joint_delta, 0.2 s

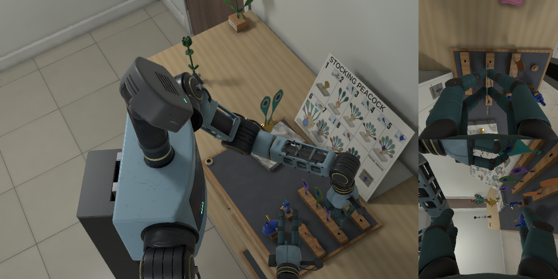R joints 0 29 -47 95 111 -38 76, 327 60 216, 11 97 -20, 4 -21 -98, 112, tips 19 -66 131, 19 66 131, -19 66 131, -19 -66 131. L joints 24 12 -31 80 22 -95 59, 480 145 160, 1 0 -100, -86 -52 -1, 0, tips 18 4 131, 19 -8 131, -19 -7 131, -19 5 131. Torso joints 929. Base. Camera 310 -729 1669, -12 61 -78, 99 2 -14

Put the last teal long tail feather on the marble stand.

R500500499501499501501500i500500500m500500500r500500500 L485528541531505496526500t500490495i500516492m500515492r500485492 B500500500
